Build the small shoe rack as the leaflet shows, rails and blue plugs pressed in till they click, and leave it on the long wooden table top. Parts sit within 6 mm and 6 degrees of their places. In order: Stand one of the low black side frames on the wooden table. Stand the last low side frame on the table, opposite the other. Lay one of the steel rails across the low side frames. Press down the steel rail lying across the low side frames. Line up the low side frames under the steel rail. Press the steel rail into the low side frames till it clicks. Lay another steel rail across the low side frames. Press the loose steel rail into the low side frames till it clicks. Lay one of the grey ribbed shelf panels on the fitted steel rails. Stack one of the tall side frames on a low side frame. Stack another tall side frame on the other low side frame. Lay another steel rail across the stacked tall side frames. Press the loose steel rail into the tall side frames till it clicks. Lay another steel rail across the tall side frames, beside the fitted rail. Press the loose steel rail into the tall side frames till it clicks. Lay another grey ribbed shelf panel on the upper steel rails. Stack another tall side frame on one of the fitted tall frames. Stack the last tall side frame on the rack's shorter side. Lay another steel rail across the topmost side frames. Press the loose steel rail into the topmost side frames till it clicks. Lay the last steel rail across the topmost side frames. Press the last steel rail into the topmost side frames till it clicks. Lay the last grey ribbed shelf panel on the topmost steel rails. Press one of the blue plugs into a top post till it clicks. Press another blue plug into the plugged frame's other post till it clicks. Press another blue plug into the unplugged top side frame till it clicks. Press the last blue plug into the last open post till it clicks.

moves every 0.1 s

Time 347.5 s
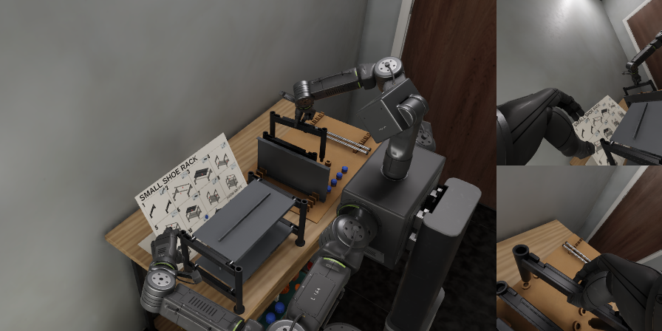C543 R551800638477597493548518586015t513525605i519553606m503553605r492534555l482533550e619729605 L460759453520575563526558423041t509495604i518441605m503441605r492466556l482467550e522749378

R521468527500477500500
R521471525500476500500
R519471522500476500500
R516472517500476500500
R513472512500476500500
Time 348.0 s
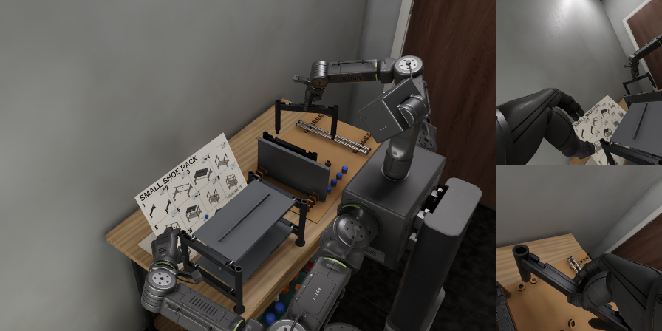C543 R558788648481597485516518597015t513525605i519553606m503553605r492534555l482533550e633728604 L460759454520575563526558423041t509495604i518441605m503441605r492466556l482467550e522749378

R511472506500476500500
R508472501500476501500
R505472494499475501500
R503473489499475500500
R500474482500476500500
